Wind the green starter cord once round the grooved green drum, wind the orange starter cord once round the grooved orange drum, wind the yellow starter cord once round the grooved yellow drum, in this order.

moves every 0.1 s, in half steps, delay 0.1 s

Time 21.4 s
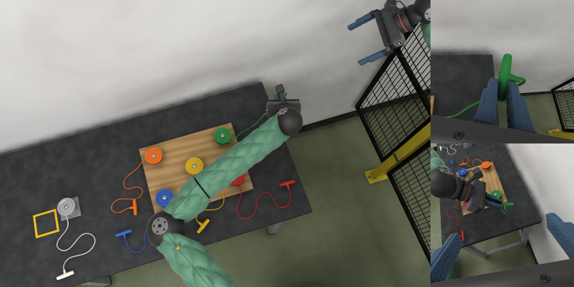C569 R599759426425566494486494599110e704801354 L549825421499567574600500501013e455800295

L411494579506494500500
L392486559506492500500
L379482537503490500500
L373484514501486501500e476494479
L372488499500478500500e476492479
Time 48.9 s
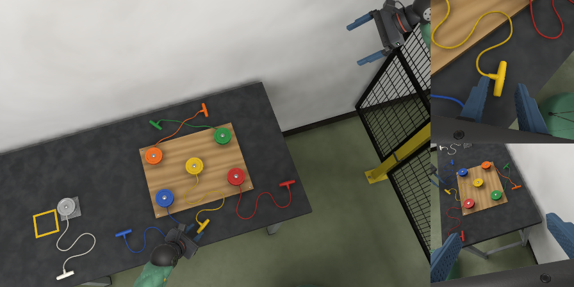C569 R599759425425566494486494599110e704801354 L472872309543574551577500436034e411781169

L507496501
hold
hold
hold
L506512508
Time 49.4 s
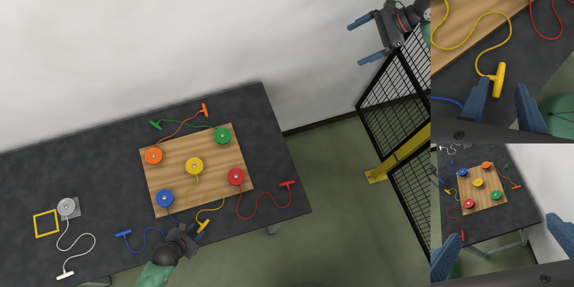C569 R599759425425566494486494599110e704801354 L473871309543574551577500436034e411782170

L509528514500502500500
L509540514
L506542508
L504538501
L504532498
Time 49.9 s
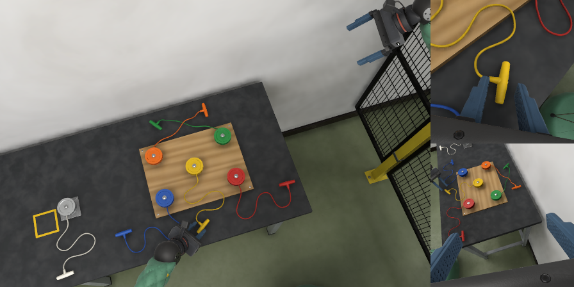C569 R598759425425566494486494599110e704801354 L474881312544574551576500435034e410787176

L503524497
L501516499
L501508499
L503500500
hold
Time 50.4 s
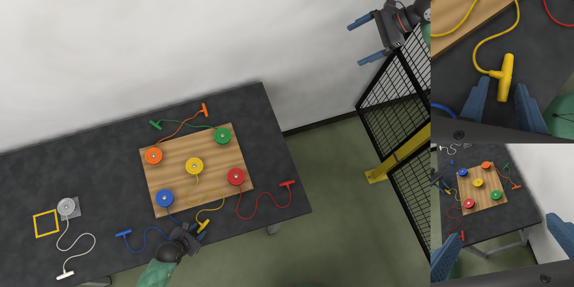C569 R599759425425566494486494599110e704801354 L474886312544574551576500435034e410788177

L503496500500500500466
hold
hold
hold
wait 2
L503470497
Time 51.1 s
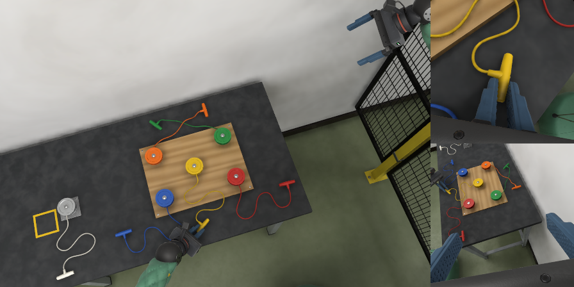C569 R599759425425566494486494599110e704801354 L474886312544574551576500435013e410788177

L504442498
L504412498
L508398497
L510386498
L515382498500498500500
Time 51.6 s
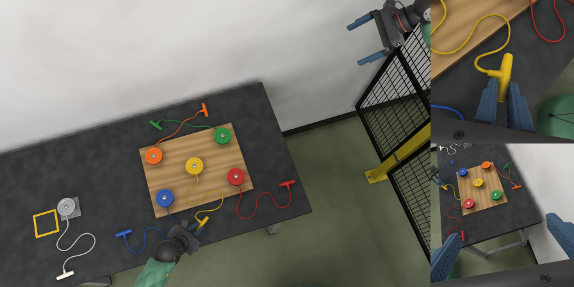C569 R599758425425566494486494599110e704801354 L475870312543574551576500435013e410783172

L520382499500494500500
L524382500500490500500
L527382500500486500500
L533382499500484500500
L537384501500480500500
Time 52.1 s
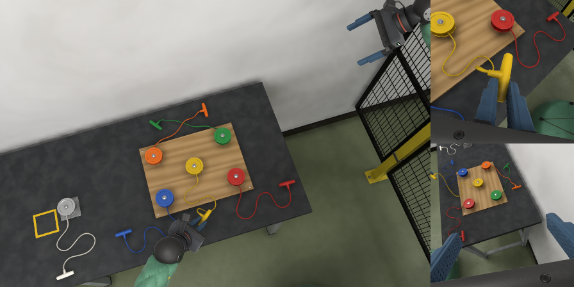C569 R599759425425566494486494599110e704801354 L480838312539575554581500442013e412776166

L541384505499478501500
L544390507499478501500
L548392513500476500500e487510563
Re492498503 L554394518500474500500e487508584
L557398521499474501500e485504607
